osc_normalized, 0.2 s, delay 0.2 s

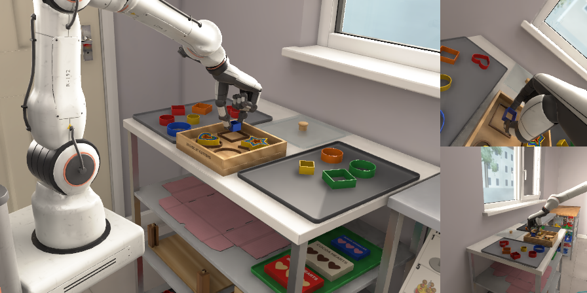R 614 -33 921, 2 0 -100, 97 -24 2, 13, tips 21 42 176, 22 90 178, 9 63 91, -14 60 82, -31 59 74. Base. Camera -435 -804 1391, 72 57 -39, 63 -78 3

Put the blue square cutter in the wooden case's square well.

[-0.004, -0.002, -0.046, 0.000, 0.000, 0.000, 1.00, 0.000, 0.000, 0.000, 0.000, 0.000, 0.000, 0.000, 0.000, 0.000, 0.000, 0.000, 0.000, 0.000, 0.000, 0.000, 0.000, 0.000, 0.000]
